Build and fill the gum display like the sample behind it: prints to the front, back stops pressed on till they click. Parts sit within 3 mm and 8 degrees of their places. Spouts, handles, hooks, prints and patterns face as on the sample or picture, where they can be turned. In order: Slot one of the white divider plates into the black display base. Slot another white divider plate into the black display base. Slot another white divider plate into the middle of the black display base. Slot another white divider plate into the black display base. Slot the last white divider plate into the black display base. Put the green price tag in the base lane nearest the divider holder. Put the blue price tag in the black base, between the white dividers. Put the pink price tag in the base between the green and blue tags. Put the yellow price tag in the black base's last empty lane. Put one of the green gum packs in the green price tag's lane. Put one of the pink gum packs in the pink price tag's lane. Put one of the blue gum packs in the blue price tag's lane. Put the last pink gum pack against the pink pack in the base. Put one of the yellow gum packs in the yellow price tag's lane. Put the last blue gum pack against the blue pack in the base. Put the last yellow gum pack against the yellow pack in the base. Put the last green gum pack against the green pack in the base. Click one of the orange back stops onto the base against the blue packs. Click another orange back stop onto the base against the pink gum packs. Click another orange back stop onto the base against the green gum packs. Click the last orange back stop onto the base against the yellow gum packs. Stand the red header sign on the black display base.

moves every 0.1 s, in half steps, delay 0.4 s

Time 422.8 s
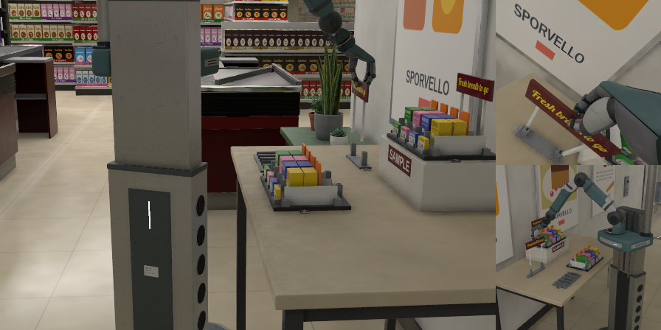C514 R595559774502599513600497508003t515537624i520555625m504555625e508443745

B445500503
B439500504
Rm500494497 B435500504
B432500504
B430500504
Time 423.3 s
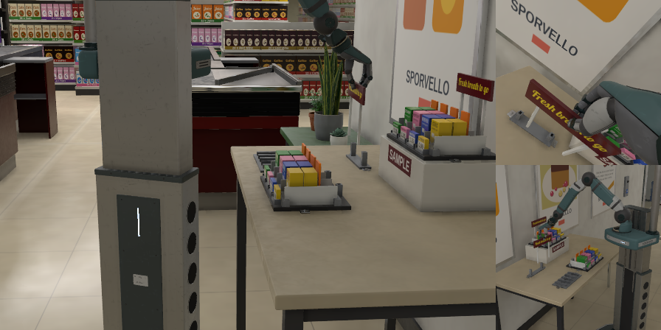C514 R587559751502599513600497509003t515537624i520555625m504555625e501443725

B430500504
B431499505
B435499504
B439500502
B446500500
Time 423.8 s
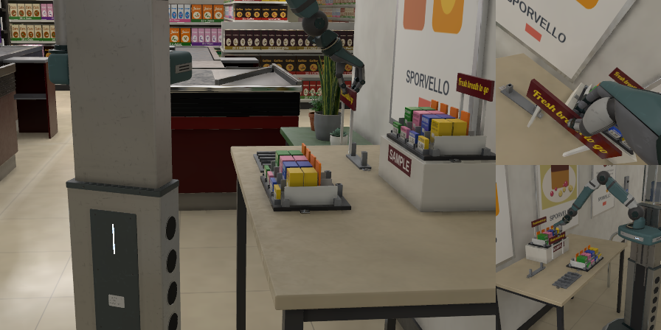C514 R574559718502599514599497510003t516537624i520555625m504554625e489443692

B452500502
B461500503
B470500502
B480500502
B490500501
